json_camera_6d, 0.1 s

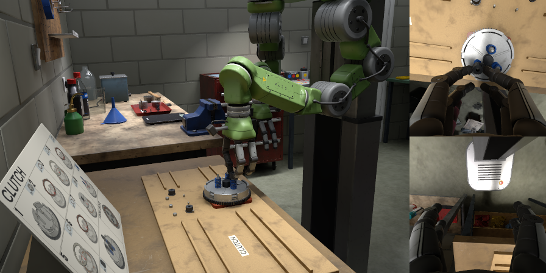R 211 19 1336, 4 96 26, 38 23 -90, 126, tips 18 -74 147, 18 74 147, -18 74 147, -18 -74 147. L 93 91 942, 4 97 26, -38 -22 90, 16, tips 18 15 148, 18 -17 147, -18 -13 146, -18 13 146. Base. Camera 430, -4 -96 -26
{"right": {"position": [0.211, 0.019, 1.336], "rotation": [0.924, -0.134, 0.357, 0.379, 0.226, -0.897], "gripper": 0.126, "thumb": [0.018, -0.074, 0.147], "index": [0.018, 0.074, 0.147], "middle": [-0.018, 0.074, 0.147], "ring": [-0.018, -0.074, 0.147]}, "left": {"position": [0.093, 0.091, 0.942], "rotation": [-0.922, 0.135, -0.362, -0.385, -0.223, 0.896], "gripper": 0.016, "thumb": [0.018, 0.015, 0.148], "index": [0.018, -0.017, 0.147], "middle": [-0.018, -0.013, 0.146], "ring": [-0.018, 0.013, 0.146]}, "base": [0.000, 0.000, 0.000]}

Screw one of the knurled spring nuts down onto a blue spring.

{"right": {"position": [0.212, 0.020, 1.336], "rotation": [0.925, -0.134, 0.357, 0.379, 0.226, -0.897], "gripper": 0.126, "thumb": [0.018, -0.074, 0.147], "index": [0.018, 0.074, 0.147], "middle": [-0.018, 0.074, 0.147], "ring": [-0.018, -0.074, 0.147]}, "left": {"position": [0.092, 0.092, 0.943], "rotation": [-0.889, 0.153, -0.431, -0.456, -0.211, 0.865], "gripper": 0.000, "thumb": [0.018, 0.005, 0.143], "index": [0.018, -0.005, 0.142], "middle": [-0.018, -0.002, 0.141], "ring": [-0.018, 0.002, 0.141]}, "base": [0.000, 0.000, 0.000]}
